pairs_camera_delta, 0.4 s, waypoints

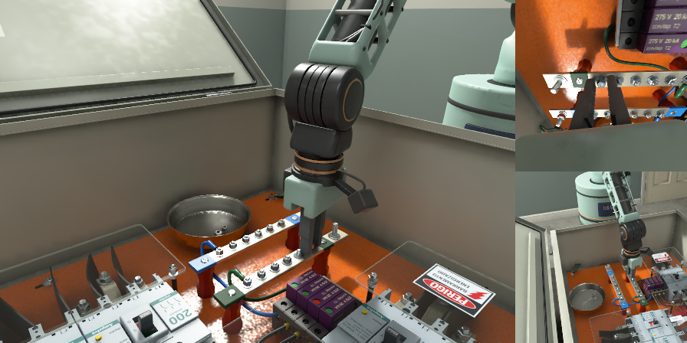R 77 120 525, -2 92 39, -64 29 -72, 16. Camera 1005, 2 -92 -39

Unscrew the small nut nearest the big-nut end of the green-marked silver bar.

position x=+0 y=+0 z=+0 rotation rx=-1.4 ry=+55.2 rz=+23.4
